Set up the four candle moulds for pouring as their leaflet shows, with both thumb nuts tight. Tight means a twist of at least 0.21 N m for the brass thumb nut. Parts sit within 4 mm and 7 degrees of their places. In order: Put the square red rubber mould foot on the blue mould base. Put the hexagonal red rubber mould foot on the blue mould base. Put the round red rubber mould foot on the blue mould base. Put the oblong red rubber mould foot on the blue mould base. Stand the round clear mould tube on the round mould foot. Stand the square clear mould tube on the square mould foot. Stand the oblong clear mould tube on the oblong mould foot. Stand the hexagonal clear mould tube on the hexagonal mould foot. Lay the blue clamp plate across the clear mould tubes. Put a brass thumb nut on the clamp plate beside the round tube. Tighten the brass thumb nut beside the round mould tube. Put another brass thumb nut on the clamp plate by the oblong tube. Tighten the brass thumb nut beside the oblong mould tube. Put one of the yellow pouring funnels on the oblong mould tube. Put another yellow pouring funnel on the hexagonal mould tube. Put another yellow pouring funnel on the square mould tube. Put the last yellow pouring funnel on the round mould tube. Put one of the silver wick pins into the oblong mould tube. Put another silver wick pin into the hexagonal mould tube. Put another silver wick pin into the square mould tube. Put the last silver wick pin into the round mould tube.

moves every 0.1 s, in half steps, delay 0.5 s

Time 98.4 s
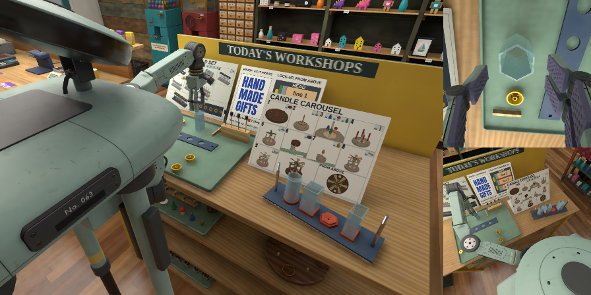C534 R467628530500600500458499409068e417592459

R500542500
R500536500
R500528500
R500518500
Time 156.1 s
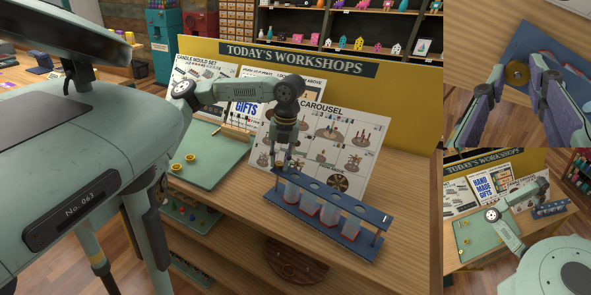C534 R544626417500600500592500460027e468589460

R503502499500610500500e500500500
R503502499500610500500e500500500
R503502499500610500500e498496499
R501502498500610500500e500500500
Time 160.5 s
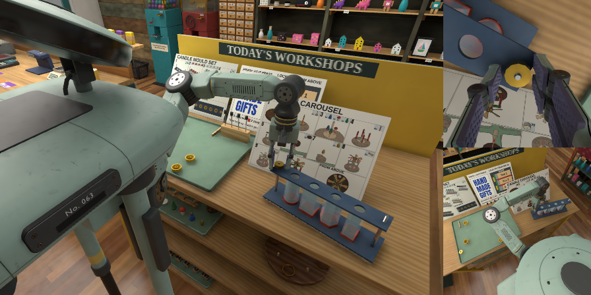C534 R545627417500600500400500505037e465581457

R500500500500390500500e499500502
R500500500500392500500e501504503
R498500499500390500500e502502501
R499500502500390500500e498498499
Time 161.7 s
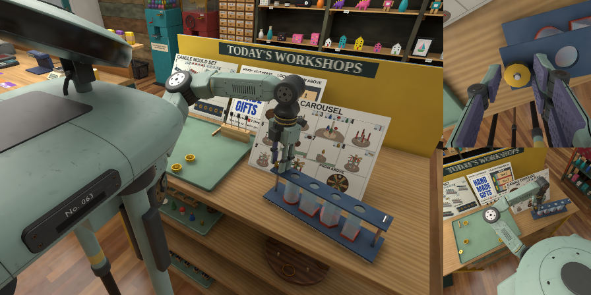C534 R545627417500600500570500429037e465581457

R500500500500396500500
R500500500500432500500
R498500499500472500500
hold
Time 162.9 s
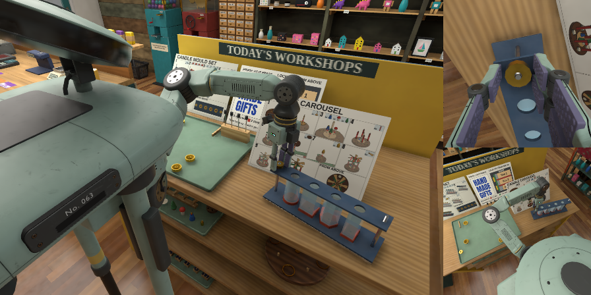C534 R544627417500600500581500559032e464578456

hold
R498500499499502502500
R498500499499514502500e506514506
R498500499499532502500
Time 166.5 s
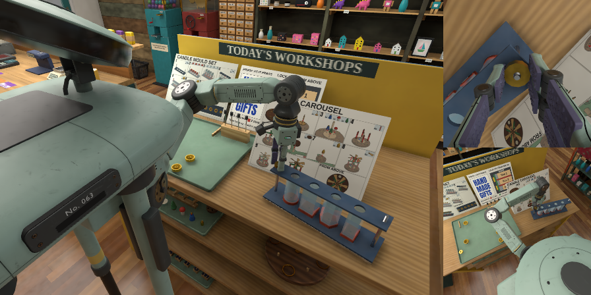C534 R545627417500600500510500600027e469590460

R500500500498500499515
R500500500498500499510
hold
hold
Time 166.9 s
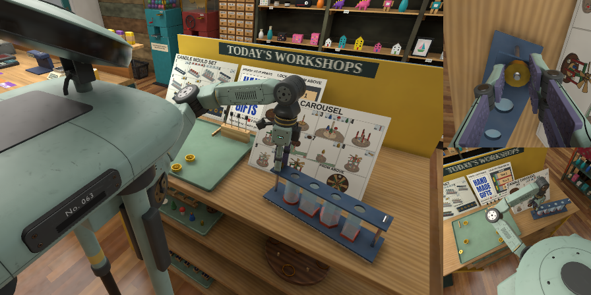C534 R545627417500600500540500591027e471594461

R500500500499498502500
R500500500499486502500
R498500499500468500500e493482496
R498500499500438500500
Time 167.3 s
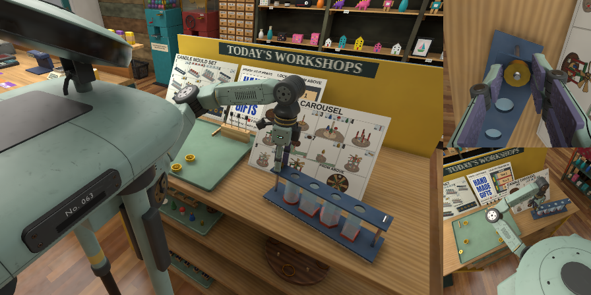C534 R545627417500600499541500591037e471594461

R500500500500412500500
R500500500500398500500
R501500498500394500500
R501498498500394500500
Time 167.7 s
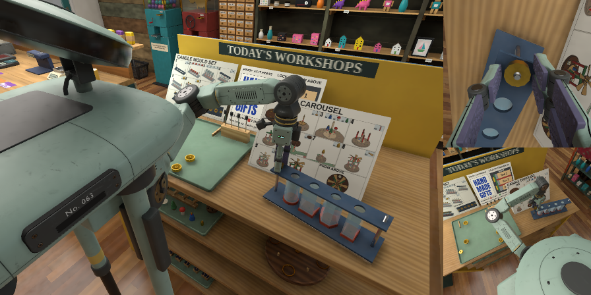C534 R545627417500600499530501595037e470593460

R502498501500394500500e490476492
R502500501500394500500e493486496
R501502503500394500500e497498501
R499500502500392500500e498498499
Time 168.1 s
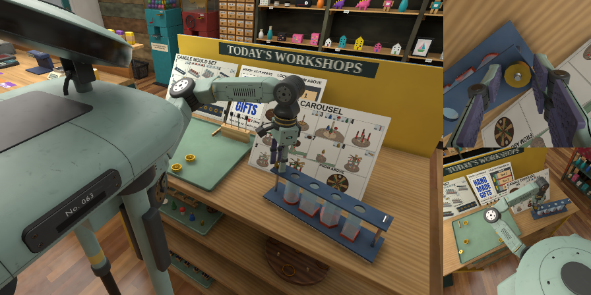C534 R545627417500600499461501592037e467585459

R500500500500396500500e501506503
R500500500500394500500e498498499
R500500500500392500500e499502502
R500500500500392500500e497494498
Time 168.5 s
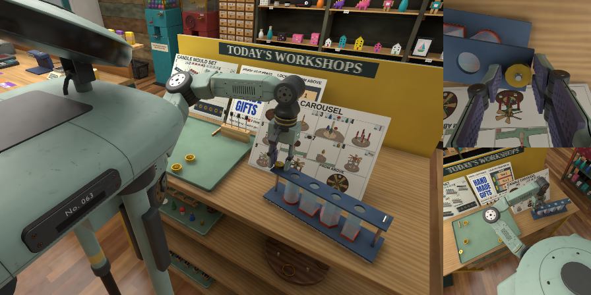C534 R545627417500600500407500537037e465581457

R500500500500394500500e500500500
R499498502500392500500e499494497
R500500500500392500500e502502501
R500500500500394500500e503504502
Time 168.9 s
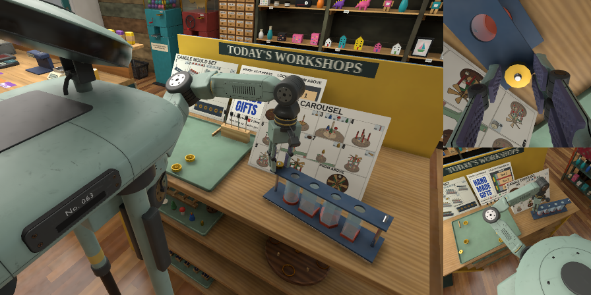C534 R545627417500600500408500461037e465581457

R500500500500398500500e503506502
R500500500500434500500
R500500500500472500500
hold
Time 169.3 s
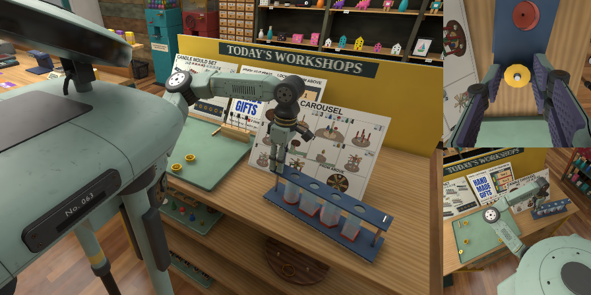C534 R545627417500600501462501408037e465580457

hold
R500500500500502500480
hold
R498500499500500500500
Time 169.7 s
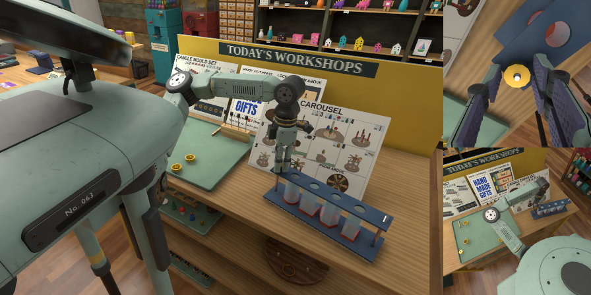C534 R545627417500600501511501401037e465581457

hold
hold
hold
hold
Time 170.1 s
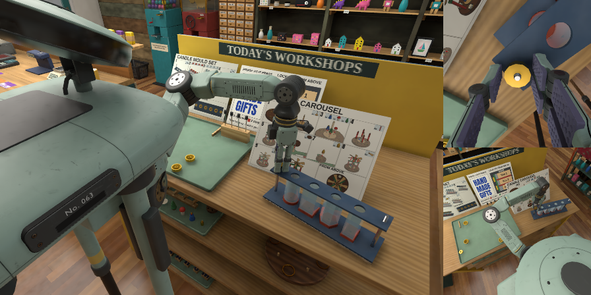C534 R545627417500600501510501401030e465581457

hold
R500500500500502500500
R500500500500514500500
R500500500500532500500
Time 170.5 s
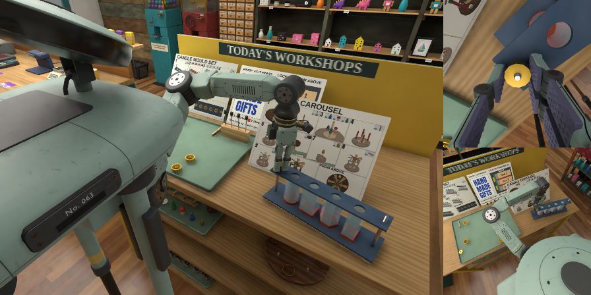C534 R545627417500600501511501401027e465580457

R501500498500562500500
R501500498499588502500
R501500498499604502500
R500500500500608500500e511530509
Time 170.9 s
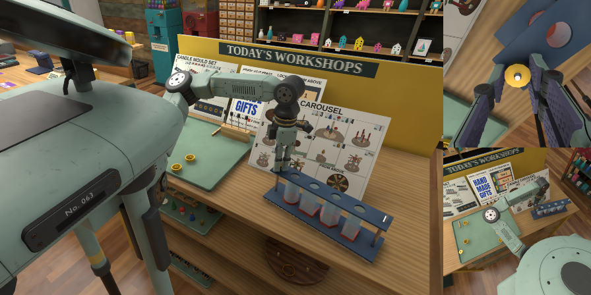C534 R545627417500600501507501400027e465581457

R498500499500608500500e504516505
R498500499500604500500e500502500
R499500497500606500500e498498499
R499500497500606500500e502506501
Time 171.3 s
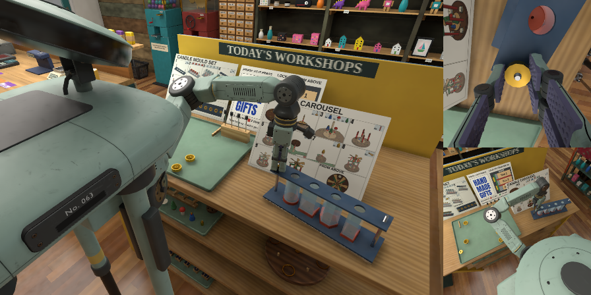C534 R545627417500600501451501413027e468587459

R498500499500608500500e500500500
R498500499500608500500e502502501
R498500499500606500500e498494499
R498500499500606500500e500500500
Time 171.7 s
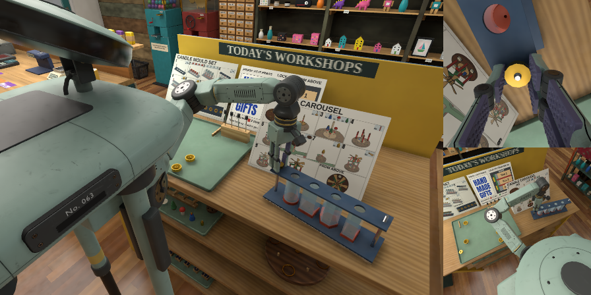C534 R545627417500600500404501472027e468589460

R498500499500606500500e498498499
R498500499500608500500e504508500
R498500499500604500500e501498498
R498500499500600500500e503500499
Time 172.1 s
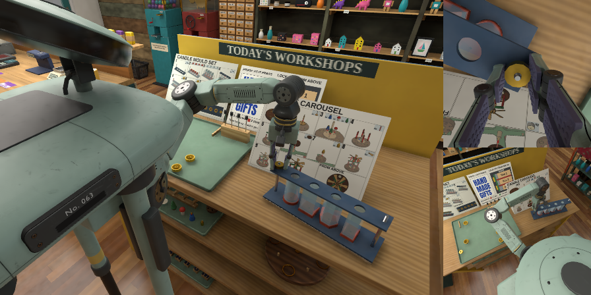C534 R545627417501600500413501549027e468589460

R498500499500568500500
R500500500500528500500
hold
hold
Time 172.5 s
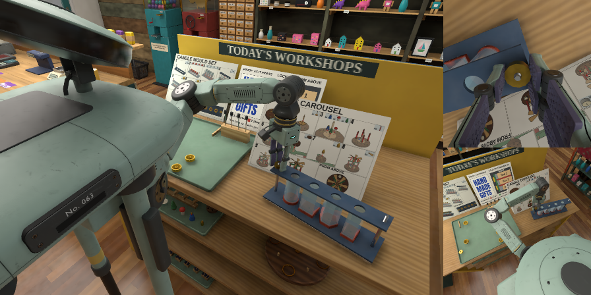C534 R545627417500600500472500596027e468590460

R500500500500498500517
hold
hold
hold
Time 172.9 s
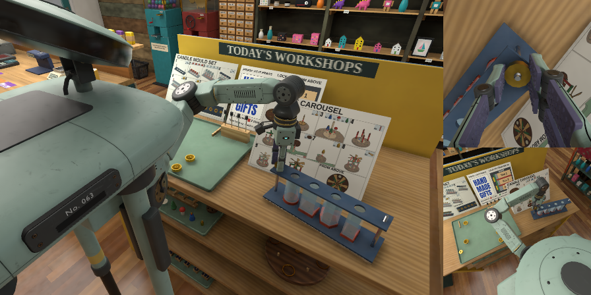C534 R545627417500600500502500600027e469591460

hold
hold
hold
hold
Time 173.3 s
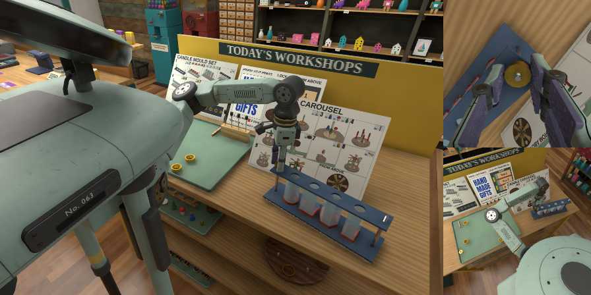C534 R545627417500600500502500600037e469591460

R498482499
R495464502500498500500
R478454511502490501500
R460454523502480501500
R443470532500470500500
R433488538499464502500
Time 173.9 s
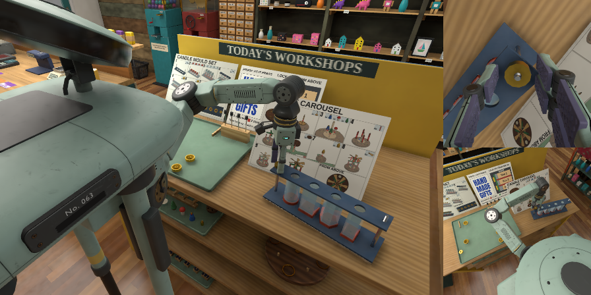C534 R545627417500600500501500600044e469590460

R427498540499462502500
R427500540499462502500e410498505
R430502539500462500500
R427502540500462500500
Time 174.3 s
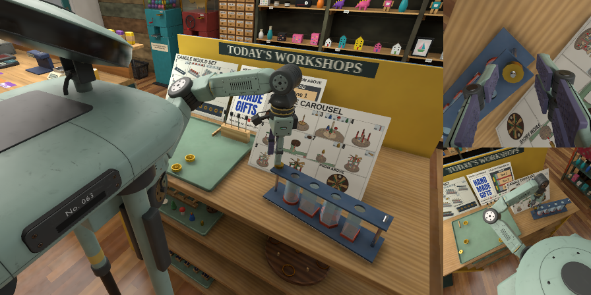C534 R539618420500600500491500600044e461586460

R427502540499462502500
R427504540499462502500e414500486
R430504539499464502500e405478470
R430504539502464501500e404476463
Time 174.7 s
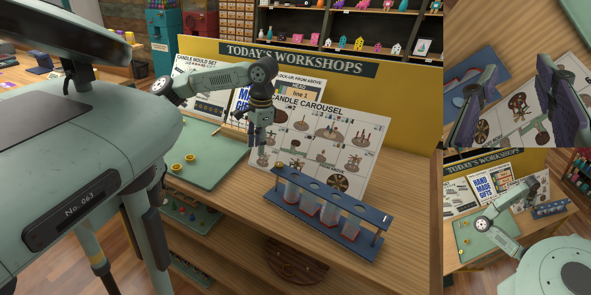C534 R524617428500600500464500593044e442586461

R430504539502462501500e414492466
R427504540499462502500e421508470
R429506541499464502500e426510468
R430506539500464500500
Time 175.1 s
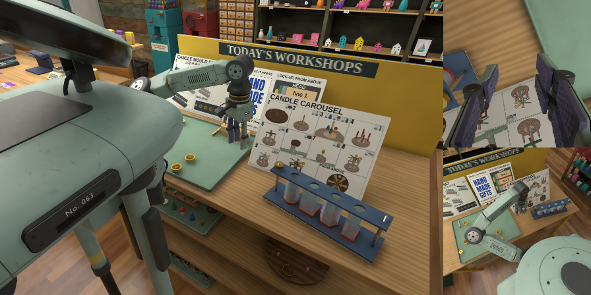C534 R508618437501600499439501580044e422585458

R428508538500462500500
R428508538499462502500e436510460
R427510540501462503500e436486442
R429510541502464501500e439480436
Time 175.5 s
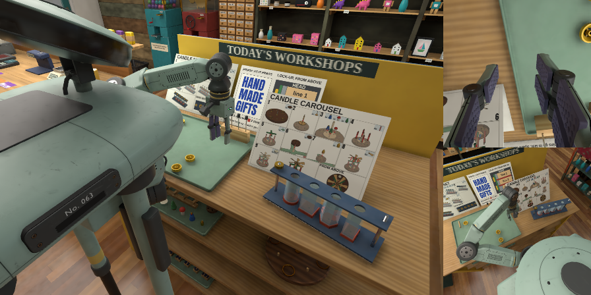C534 R493619445500600499420501560044e405585451

R430510539500464500500e448492446
R430510539500462500500
R427512540502462501500
R428512538502464501500
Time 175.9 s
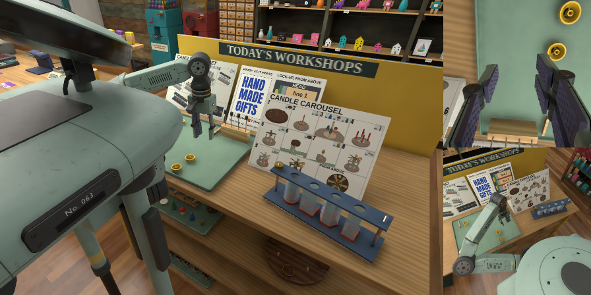C534 R478621454501600499406501535044e390586441

R429514541499462502500
R429516541499462502500
R429516541502462501500e473506462
R428516538502462501500e477504464
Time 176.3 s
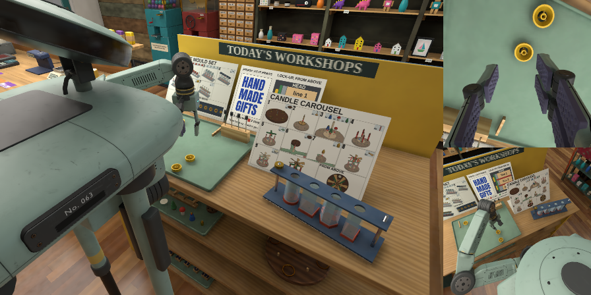C534 R462623462501600500400501508044e379587430

R428516538500462500500e479506468
R430518539500464500500
R429520541501464503500
R430518539501464503500
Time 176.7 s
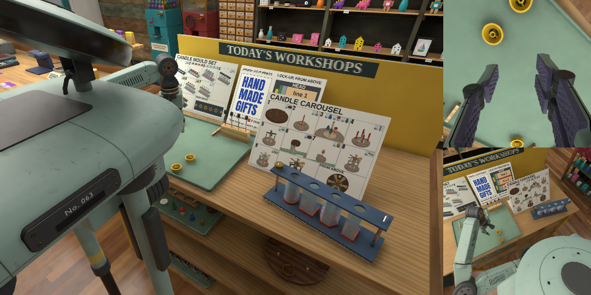C534 R447626471500600499402500481044e373590423

R427520540502462501500
R428520538502462501500
R430520539500462500500
R430520539500462500500
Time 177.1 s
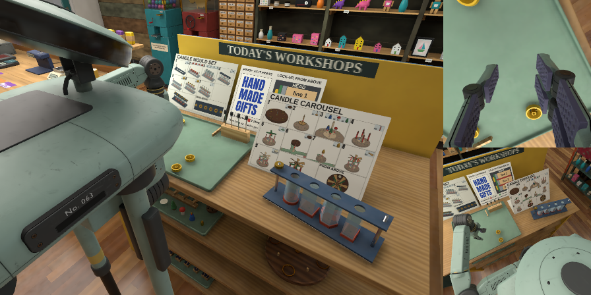C534 R432630479501600499411501454044e369592417

R430522539502462501500
R430522539502464501500
R434522536502466501500
R439520535502468501500
